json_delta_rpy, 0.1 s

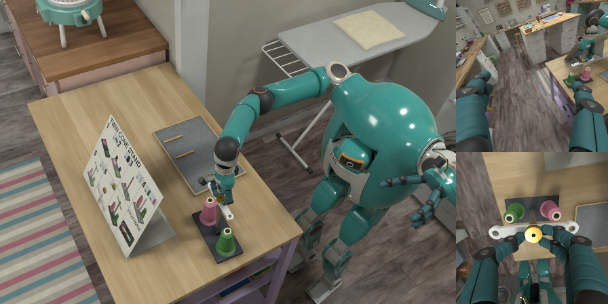R 601 -108 1035, -1 0 -100, -16 -99 0, 22, tips 0 -19 145, 12 22 147, -12 18 146. L 355 298 1313, 90 -24 -38, -35 -89 -28, 126, tips 0 75 145, 12 -74 147, -12 -74 147. Base. Camera 1137 537 2207, -43 -51 -75, -81 58 7

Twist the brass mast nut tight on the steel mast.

{"right": {"position": {"x": -0.3, "y": -0.3, "z": 0.5}, "rotation": {"roll": 0.2, "pitch": 0.0, "yaw": 12.2}, "grip": 0.25, "thumb": {"thumb_x": 0.0, "thumb_y": -2.9, "thumb_z": 0.0}, "middle": {"middle_x": 0.0, "middle_y": 2.4, "middle_z": 0.1}}}
